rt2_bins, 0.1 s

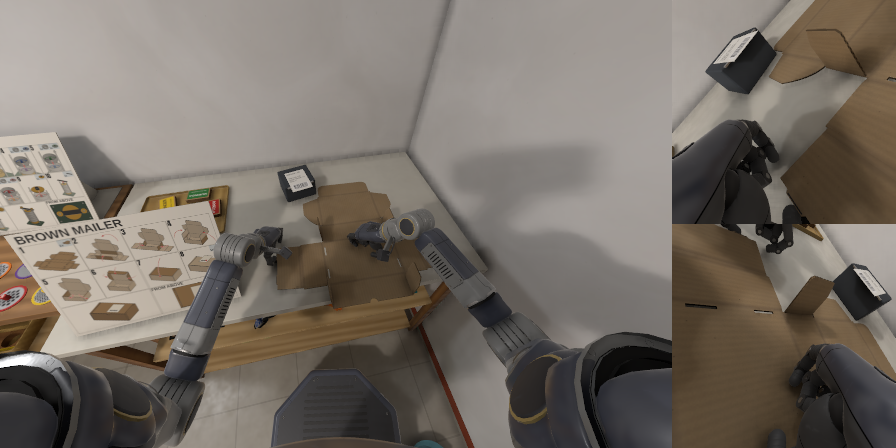R 504 -105 -1, 1 -1 -100, 60 80 0, 30, tips 16 16 107, 16 79 107, 6 43 75, -10 40 66, -22 39 59. L 512 178 1, 7 -1 -100, -98 17 -7, 30, tips 16 -16 107, 16 -78 107, 6 -44 74, -10 -40 66, -21 -39 59. Base. Camera 106 -2 622, 64 -2 -77, -3 -100 0

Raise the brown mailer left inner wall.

0 128 128 128 128 128 128 170 128 128 128 128 128 128 128 128 128 128 128 128 128 128 128 128 127 134 126 126 128 176 128 128 128 128 128 128 128 128 128 128 128 128 128 128 128 128 128 128
